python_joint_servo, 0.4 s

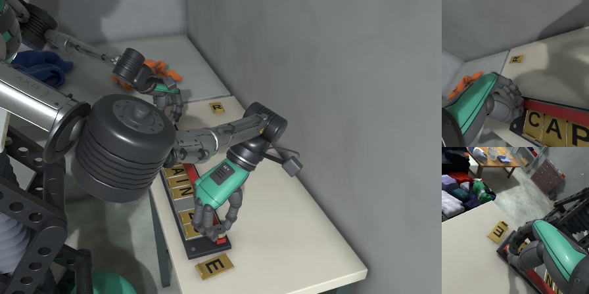R joints 60 33 -83 70 84 -106 -155, 395 -223 40, -2 -1 -100, -97 -25 2, 18, tips 14 28 124, 24 62 126, 6 62 125, -10 40 64, -21 39 58. L joints 16 42 -52 115 -1 -91 94, 394 202 40, 1 1 -100, -77 -64 -2, 19, tips 15 -30 124, 24 -65 125, 6 -63 125, -10 -40 65, -21 -39 58. Torso joints 361. Camera 228 -741 608, 26 78 -57, 95 -32 0
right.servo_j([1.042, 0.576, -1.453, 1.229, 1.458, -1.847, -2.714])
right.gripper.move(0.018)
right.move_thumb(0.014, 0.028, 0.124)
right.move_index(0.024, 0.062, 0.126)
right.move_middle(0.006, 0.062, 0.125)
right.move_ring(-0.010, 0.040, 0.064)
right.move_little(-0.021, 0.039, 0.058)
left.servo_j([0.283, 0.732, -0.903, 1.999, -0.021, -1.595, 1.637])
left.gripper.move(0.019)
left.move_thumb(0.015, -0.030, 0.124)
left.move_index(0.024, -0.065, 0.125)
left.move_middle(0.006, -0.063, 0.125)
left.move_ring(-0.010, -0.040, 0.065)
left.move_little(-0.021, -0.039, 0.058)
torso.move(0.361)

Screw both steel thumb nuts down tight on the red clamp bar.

right.servo_j([0.990, 0.634, -1.349, 1.207, 1.617, -1.762, -2.412])
right.gripper.move(0.003)
right.move_thumb(0.017, 0.046, 0.119)
right.move_index(0.022, 0.051, 0.122)
right.move_middle(0.005, 0.054, 0.121)
right.move_ring(-0.010, 0.040, 0.060)
right.move_little(-0.020, 0.040, 0.055)
left.servo_j([0.281, 0.926, -0.936, 2.074, 0.073, -1.251, 1.378])
left.gripper.move(0.003)
left.move_thumb(0.016, -0.046, 0.119)
left.move_index(0.022, -0.055, 0.123)
left.move_middle(0.005, -0.054, 0.122)
left.move_ring(-0.010, -0.040, 0.060)
left.move_little(-0.021, -0.039, 0.054)
